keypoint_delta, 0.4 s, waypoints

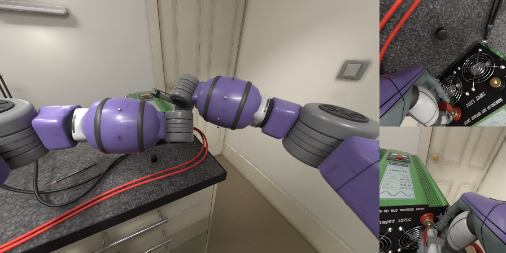R -58 246 477, -28 94 18, 21 -12 97, 4, tips 14 39 123, 23 57 125, 5 59 126, -10 43 56. L -77 233 452, -21 -7 98, -3 -100 -7, 14, tips 16 -32 125, 24 -61 125, 7 -61 126, -10 -43 56. Base. Head 0 29. Camera 348, 0 48 88, 100 0 0

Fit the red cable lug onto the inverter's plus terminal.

R500500499500499505498500496t505529485i498484493m500483490r500500500 L499500503501513501500485499t502469487i497514495m498516493r500500500 B500500500
